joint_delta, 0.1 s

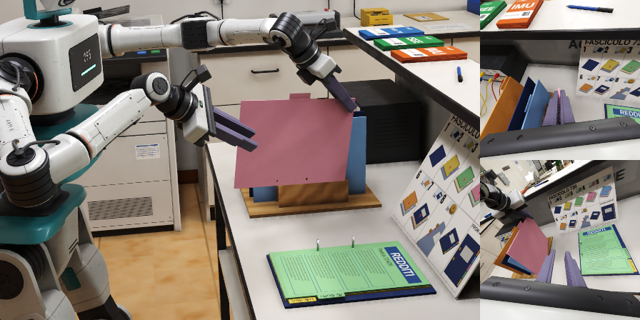R joints 55 59 -49 127 -119 55 63, 527 -128 284, 65 52 -55, 22 -82 -52, 24. L joints 93 4 -82 46 -132 86 71, 734 150 282, 54 35 -77, 51 -86 -3, 4. Torso joints 380. Base. Camera 745 -1694 786, -14 93 -33, 99 14 -4

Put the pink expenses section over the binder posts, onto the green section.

R587432472516494608483500 L498490499488502502494496 B500500500
